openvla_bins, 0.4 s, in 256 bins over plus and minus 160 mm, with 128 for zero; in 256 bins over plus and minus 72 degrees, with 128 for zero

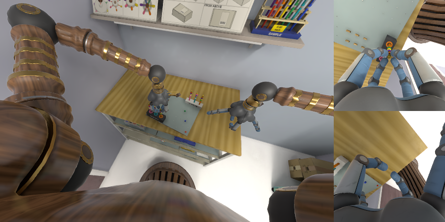R 403 72 700, 0 54 84, -40 77 -50, 18, tips 0 -19 163, 146 0 157, 0 19 163, -146 0 158. L -44 -16 748, 0 54 84, 67 62 -40, 17, tips 0 18 179, 18 0 179, 0 -18 179, -18 0 179. Base. Camera 1620, 0 -54 -84

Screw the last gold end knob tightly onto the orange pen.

128 128 128 128 128 128 24 128 128 128 128 128 128 128 128 128 128 128 128 128 128 128 128 106 95 13 128 125 128 124 128 128 128 132 128 131 128 128 128 128 128
